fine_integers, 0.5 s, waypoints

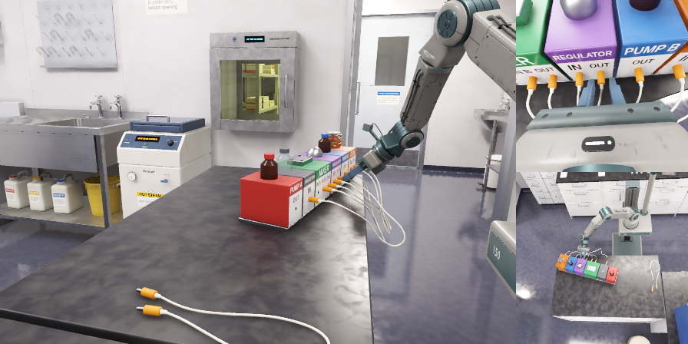R 458 -504 909, 71 -18 -68, -25 -97 0, 26. Base. Camera 450 669 1203, 24 -94 -24, -97 -25 1
45796,-50355,90860,27654,-3471,12172,2617,0,0,0

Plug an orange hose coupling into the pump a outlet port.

43750,-44227,94796,27670,-3448,12049,2617,0,0,0
